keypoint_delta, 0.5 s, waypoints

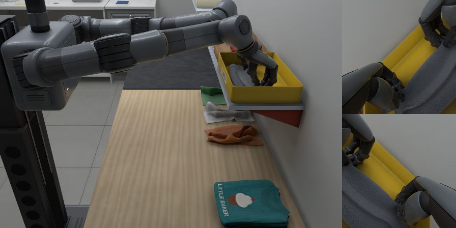R 289 439 921, 1 100 0, 99 -1 14, 0, tips 18 45 120, 25 60 125, 6 59 125, -13 53 121. L 288 445 1089, 0 100 1, -98 0 18, 1, tips 17 -42 121, 25 -60 125, 6 -60 125, -13 -53 121. Base. Camera 782, 0 51 86, 100 0 0

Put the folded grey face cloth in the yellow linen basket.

R506501501486501497528498503t499480503i500503500m500504499r499510500 L506500501487500502527498495t499517503i500495500m500495500r499489500 B500500500
